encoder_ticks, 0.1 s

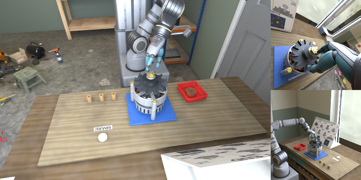R joints 72 -38 62 109 10 61 41, 424 10 188, 0 0 -100, 63 -78 0, 28, tips 13 14 104, 11 73 105, 6 36 62. Torso joints 404. Base. Camera 913 -126 527, -74 10 -67, 14 99 -1
2872,1615,2753,3287,2160,2746,2512,28,13,14,104,11,73,105,6,36,62,404,0,0,2048

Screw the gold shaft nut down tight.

2910,1614,2812,3244,2163,2766,2543,25,13,14,104,12,65,105,5,36,62,404,0,0,2048
